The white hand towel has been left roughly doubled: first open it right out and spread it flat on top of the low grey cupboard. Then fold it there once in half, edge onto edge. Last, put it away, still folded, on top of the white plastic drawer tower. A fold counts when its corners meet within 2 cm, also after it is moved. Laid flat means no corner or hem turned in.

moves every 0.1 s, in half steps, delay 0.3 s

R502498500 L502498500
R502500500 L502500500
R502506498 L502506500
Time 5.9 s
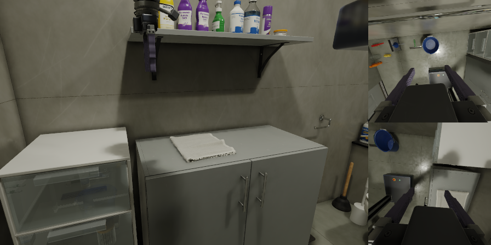C516 R474501404500600500468500595080e497438394 L455501205500600500468500595080e479438212

R502514498e500516500 L502514500e500516500
R500522498e500524500 L500522498e500524500
R500530500e500532500 L500530498e500532500
R502538500e500540500 L502538498e500540500
R502546500e502544500 L502546500e502544500
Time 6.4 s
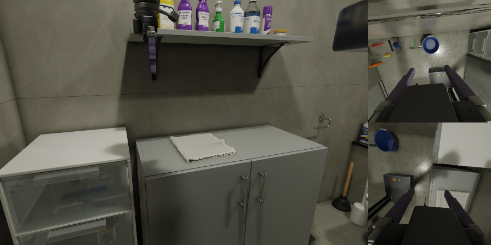C516 R474504404500600500468500595080e497441394 L455504205500600500468500595080e479441213

R502552500e500546500 L502552500e500546500
R502560500e500548500 L502560500e500548500
R502558500e500546500 L502558500e500546500
R502560498e500546500 L502560500e500546500
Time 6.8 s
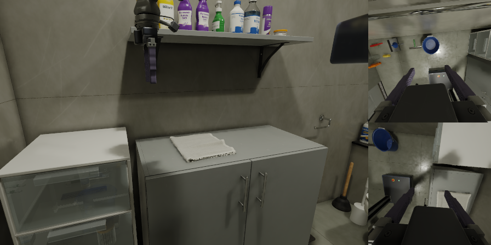C516 R474512404500600500468500595080e497450394 L455512205500600500468500595080e479450212

R500558498e500546500 L500558500e500546500
R500556498e500546500 L500556500e500546500
R502558500e500546500 L500560500e500546500
R502558500e500546500 L502558498e500546500
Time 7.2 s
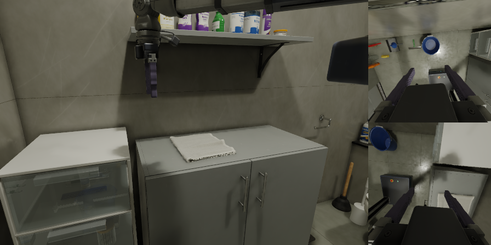C516 R474523404500600500468500595080e497460394 L455523205500600500468500595080e479460212

R502558500e500546500 L502560498e500546500
R500558500e500546500 L502560498e502546500
R502560500e500546500 L502560500e500546500
R502560500e500546500 L502560500e500546500
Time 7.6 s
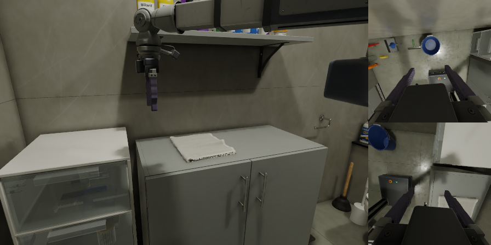C516 R474533404500600500468500595080e497470394 L455533205500600500468500595080e479470212

R502556500e500546500 L502556500e500546500
R500556500e500546500 L502556500e500546500
R502558500e500546500 L502558500e500546500
R502556498e500546500 L500558500e500546500
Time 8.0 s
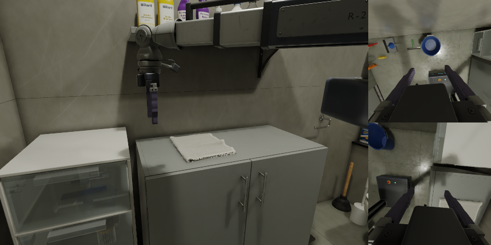C516 R474543404500600500468500595080e497480394 L455543205500600500468500595080e479480212

R502556498e500546500 L500556500e500546500
R500558498e500546500 L500558500e500546500
R500556500e500546500 L502558500e500546500
R502558500e500546500 L502558500e500546500
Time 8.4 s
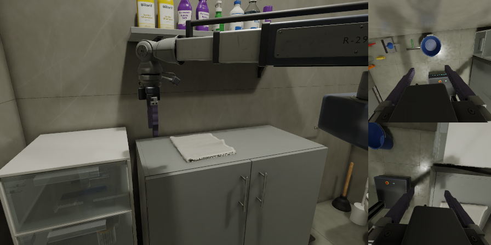C516 R474553404500600500468500595080e497490394 L455553205500600500468500595080e479490212

R502558500e500546500 L502558498e500546500
R502556500e500546500 L502558498e500546498
R500558500e500546500 L502558498e500546500
R502556500e500546500 L500556500e500546500
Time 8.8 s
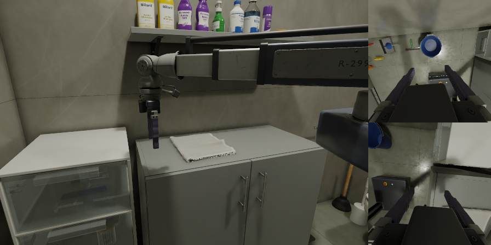C516 R474563404500600500468500595080e497500394 L455563205500600500468500595080e479500213

R502558500e500548500 L500558500e500548500
R502556500e500546500 L500556500e500546500
R500550500e500546500 L502552500e500546500
R500542498e500546500 L502544500e500546500
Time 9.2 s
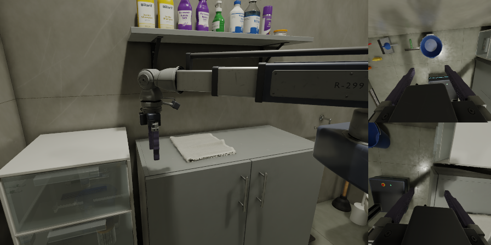C516 R474572404500600500468500595080e497510394 L455572205500600500468500595080e479510212

R502532498e500534500 L502532500e500534500
R502518500e500520500 L502518500e500520500
R502506500e500510500 L502508500e500510500
hold
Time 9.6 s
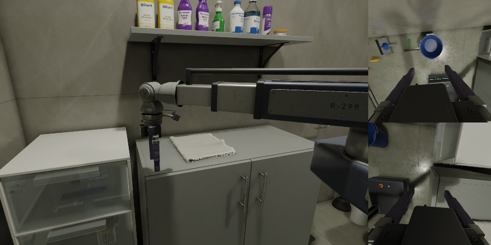C516 R474581404500600500468500595080e497519394 L455581205500600500468500595080e479519212

hold
hold
R514498520500510500460
R529498542500522500460
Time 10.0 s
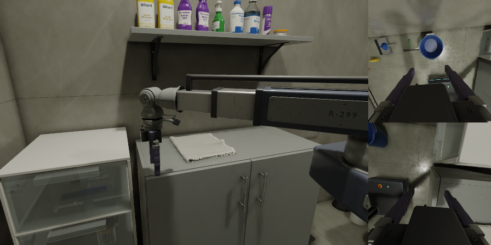C516 R474583404500600500468500595080e497520394 L455583205500600500468500595080e479520213

R543498562500532502460
R548498567500538502460
R551498573500540500461
R553498574500540498500 L500498498
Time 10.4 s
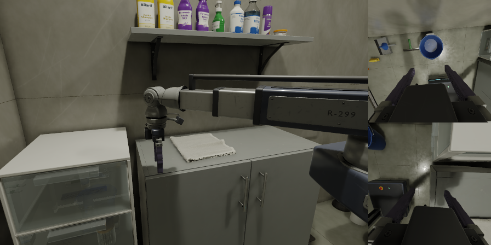C516 R479583411500600500481500598069e501520400 L455583205500600500468500595080e479520212

R553498574502540500500
R551498573502540500500
R550498571500538500500
R551498573500538500500
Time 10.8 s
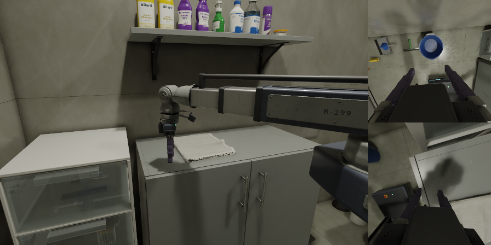C516 R491583428499600500513500599030e510520412 L455583204500600500468500595080e479520212

R551498573502538500500
R551498575502540498500
R551498573500540498500
R553498572500540500500
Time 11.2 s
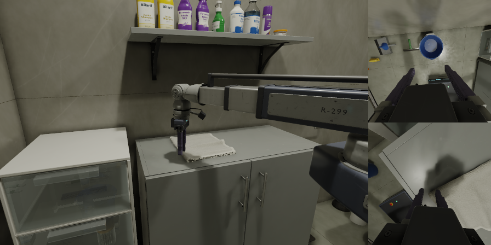C516 R500583441499600500536500593030e518520424 L455583205500600500468500595080e479520212

R553498572500538500500
R551498573502540500500
R549498573502540500500
R551498573502540500500
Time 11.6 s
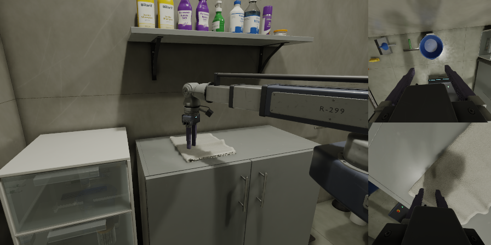C516 R510583456500600500560500580030e526520437 L455583205500600500468500595080e479520212

R551498573500538500500
R551498573500538500500
R551498573500540500500
R550498569500538500500
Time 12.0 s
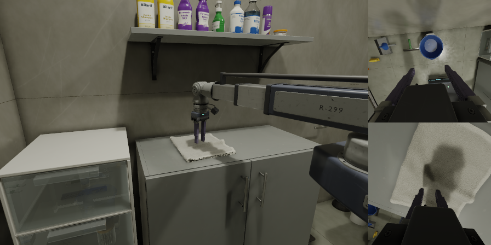C516 R521583473500600500582500557030e534520450 L455583205500600500468500595080e479520212

R542498556502532500500
R529496542502522498500
R516496522500512498500
R505496507500504500500
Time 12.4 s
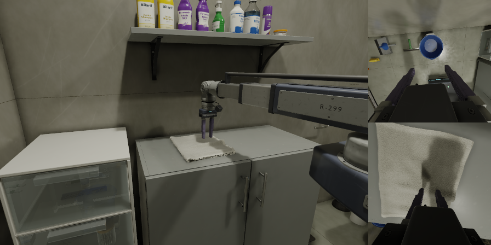C516 R530583485500600500593500537030e542520463 L455583205500600500468500595080e479520212

hold
hold
hold
R500498498
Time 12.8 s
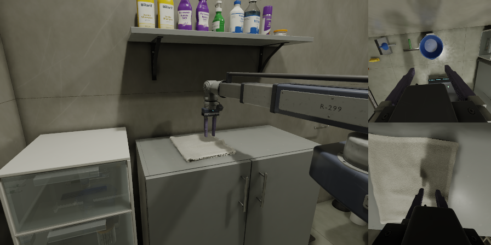C516 R532583488500600500595500532030e543520466 L455583205500600500468500595080e479520212

L502500500
R502500498 L502502500
R502502498
R502502500 L500504498
R500504500 L500504498
R500504498 L500506498
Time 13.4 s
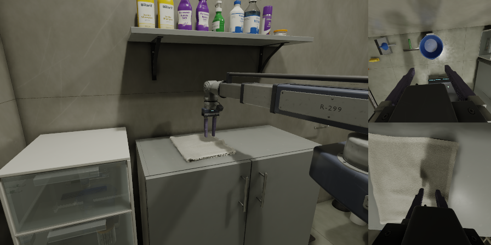C516 R532584488500600500595500532030e543521466 L455583205500600500468500595080e479521213

R500504498 L500506498
R502506498 L502508498
R502506500 L502508500
R500506500 L502508500
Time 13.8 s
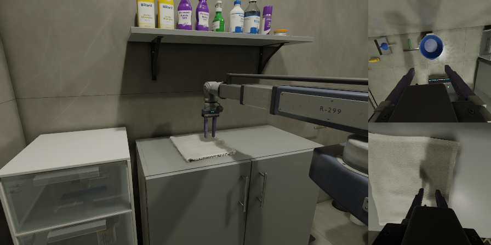C516 R532585488500600500595500532030e543522466 L455585205500600500468500595080e479522212

R500508498 L500508500
R500508498 L500510498
R502508498 L500510498
R500508500 L500510498
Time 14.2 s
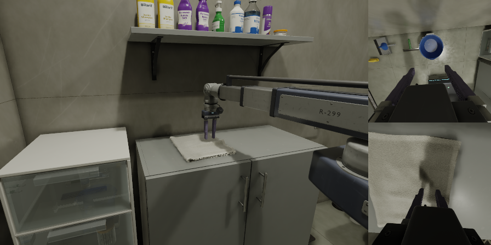C516 R532587488500600500595500532030e543524466 L455587205500600500468500595080e479524212

R502508500 L502510498
R500508498 L502510498
R502508498 L502510500
R500508498 L500510500
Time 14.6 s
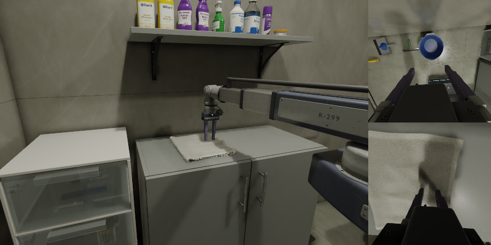C516 R532589488500600500595500532030e543526466 L455589205500600500468500595080e479526212

R500508500 L500508500
R500506500 L500508498
R502506498 L500508498
R502506498 L500506498
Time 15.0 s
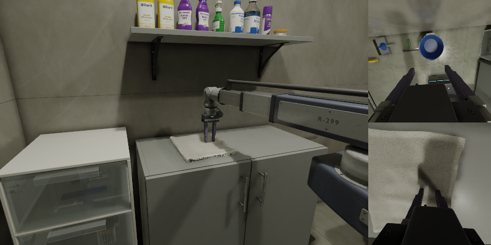C516 R532591488500600500595500532030e543528466 L455591205500600500468500595080e479528212

R500496500e500498500 L500496500e500498500
hold
hold
hold
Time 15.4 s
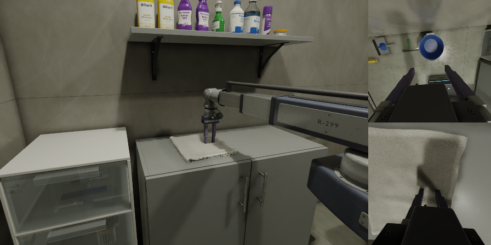C516 R532592488500600500595500532030e543530466 L455592204500600500468500595080e479530212

hold
R521498505 L502498498
R542498511
R562498516
R570498517
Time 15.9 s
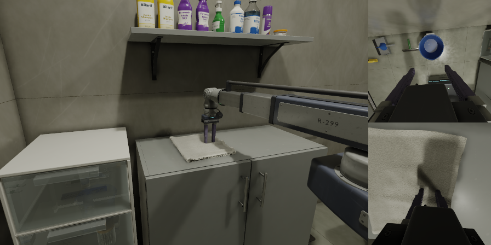C516 R532592489500600500595500532030e544529466 L455592205500600500468500595080e479529213

R574498518
R574498518
R574498518
R572498518
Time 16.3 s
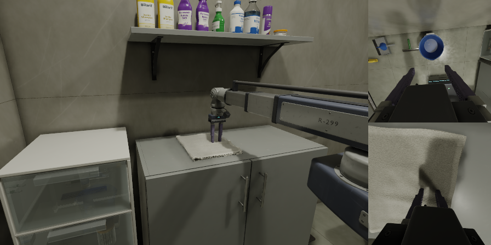C516 R544592492500600500595500532030e556529469 L455592205500600500468500595080e479529212

R559498514
R542498511
R523498506
hold
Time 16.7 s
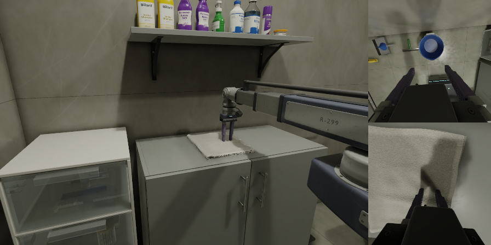C516 R559592496500600500595500532030e567529472 L455592205500600500468500595080e479529212

hold
R500498498
hold
R500494498 L500494500
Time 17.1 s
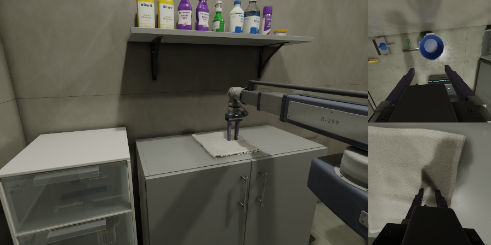C516 R563592497500600500595500532030e570529473 L455592205500600500468500595080e479529212

R500482498e500484500 L500484498e500484500
R500470498e500474500 L500472498e500474500
R500468498e500472500 L502470498e500472500
hold
L500494500
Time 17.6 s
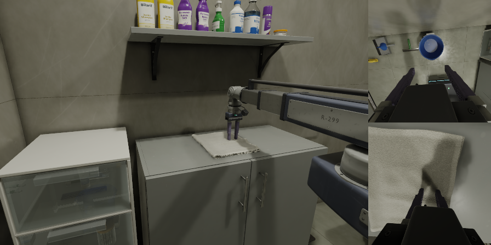C516 R563589497500600500595500532030e570526473 L455589205500600500468500595080e479526212

R500498500
hold
hold
hold
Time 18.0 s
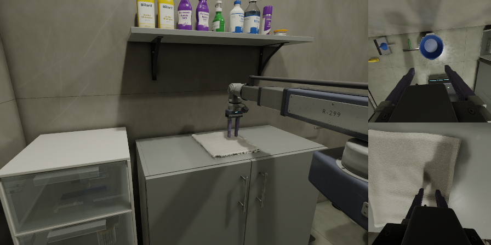C516 R563587497500600500595500532030e570524473 L455587205500600500468500595080e479524213

R500498502508502501538
R501496508518506501500
R501494520522516500500
R502492534523526502500
R502492546517534503500
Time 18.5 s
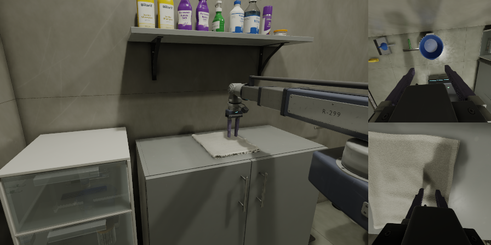C516 R563587498500600506595499530030e570524470 L455587205500600500468500595080e479524213

R502494550513536506500
R503494554509536507500
R503496552505536507500
R503498552501538506500
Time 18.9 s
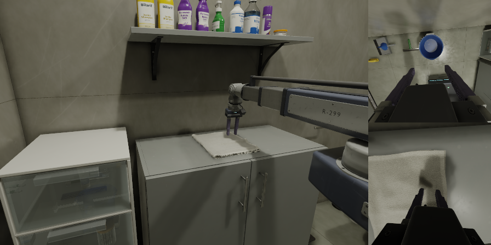C516 R564586508500598519600499506039e570524471 L455587205500600500468500595080e479524213

R503498552497538507500
R502500550495536507500
R502500550491536508500
R502502546485534507500
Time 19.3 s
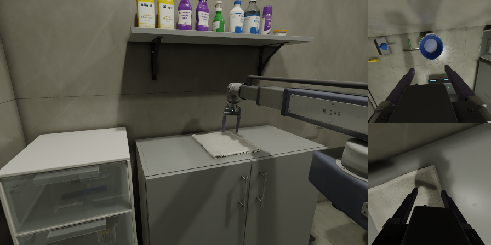C516 R564586517501598519598502483068e570524481 L455587205500600500468500595080e479524213

R501502540480528503500
R500502524480518501500
R500500510482510501500
R500498502488504502500
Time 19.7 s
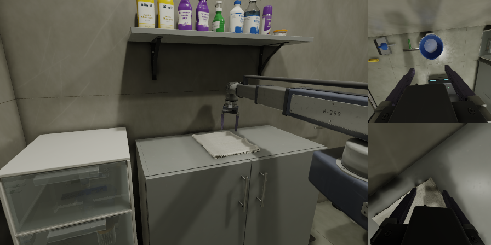C516 R564587527500600509591503460068e570524497 L455587205500600500468500595080e479524213

hold
hold
hold
R502502498 L502504498
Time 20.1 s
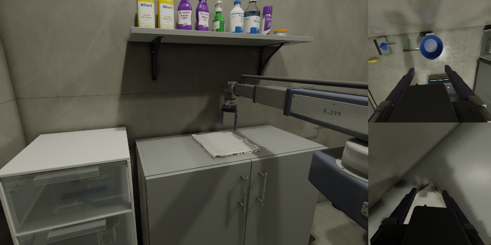C516 R564587529500600500589500455068e570524504 L455587205500600500468500595080e479524213

R502512498e500516498 L502514498e500516500
R502524498e500526500 L500526498e500526500
R500526500e500528500 L500528498e500528500
R500516500e500518500 L500518498e500518500
hold
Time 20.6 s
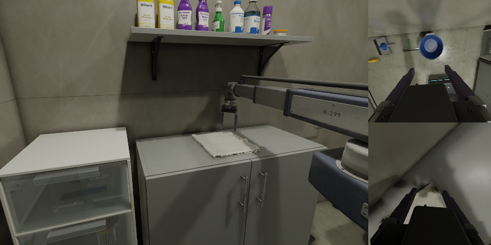C516 R564589529500600500590500455068e570527504 L455589205500600500468500595080e479527213

hold
R500496498500500500490
R500496498500500500460
R499496496500500500460
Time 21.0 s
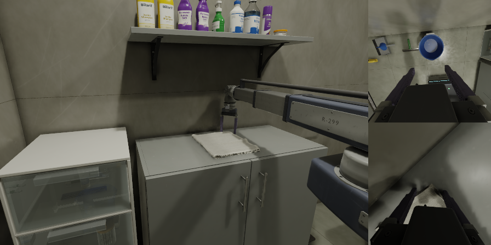C516 R564592529500600500590500455068e570529504 L455592205500600500468500595080e479529213

R499496496500500500460
R499496496500500500460
R500496498502500500490
R500496498502500500490
R499496496500500500490
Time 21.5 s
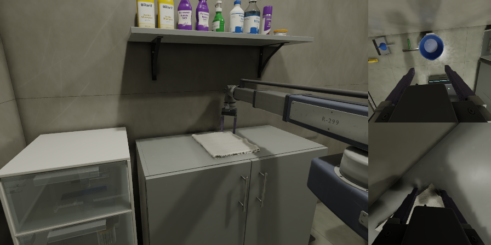C516 R564592529500600500590500455052e570529504 L455592205500600500468500595080e479529212

R499496496500500500490
R499496496500500500490
R500496498500500500490
R500496498500500500492
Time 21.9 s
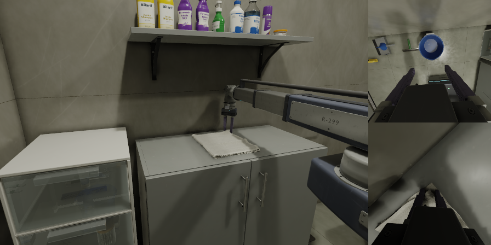C516 R564592528500600500590500455020e569529503 L455592205500600500468500595080e479529212

R502496498500500500495
hold
hold
R500496498
